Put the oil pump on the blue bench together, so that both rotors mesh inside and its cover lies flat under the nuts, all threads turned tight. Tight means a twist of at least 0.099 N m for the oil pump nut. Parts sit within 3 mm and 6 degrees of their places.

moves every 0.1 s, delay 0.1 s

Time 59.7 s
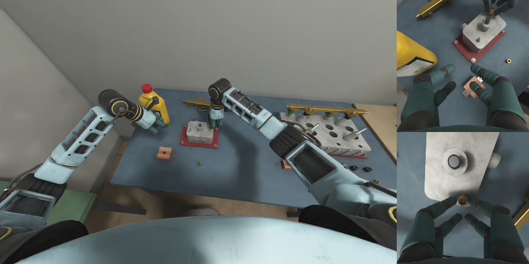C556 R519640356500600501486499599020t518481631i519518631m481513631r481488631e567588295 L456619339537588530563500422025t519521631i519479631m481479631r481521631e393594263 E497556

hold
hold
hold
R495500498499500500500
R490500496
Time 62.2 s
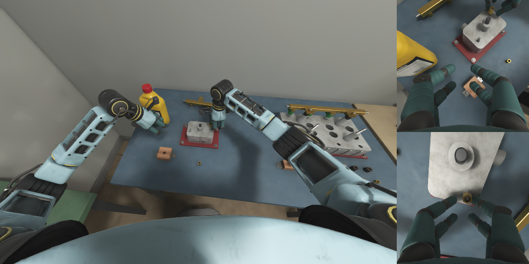C556 R521640354500600500486500599023t519482631i519521632m481518631r481482631e570588294 L456619339537588530563500422025t519521631i519479631m481479631r481521631e394594263 E497556

R494499513
R487499504500500499500
R483499499
R482499498t500501500
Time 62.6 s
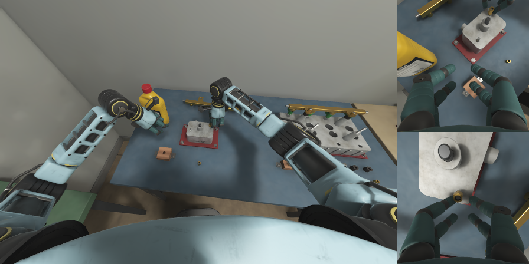C556 R520640358500600499486501599022t519480631i519518631m481518631r481482631e566586296 L456619339537588530563500422025t519521631i519479631m481479631r481521631e393594263 E497556

R488499490
R496499482t500504499
R506500484
R514500493t500501500
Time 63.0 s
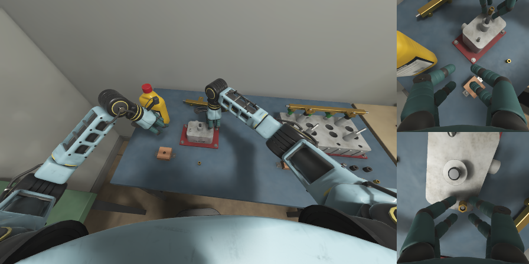C556 R516640354501600500486500599020t519482631i519518631m481518631r481482631e565587296 L456619339537588530563500422025t519521631i519479631m481479631r481521631e394594263 E497556

R519500498
R520500500t500499500i500499500
R514500507
R505500516i500496499
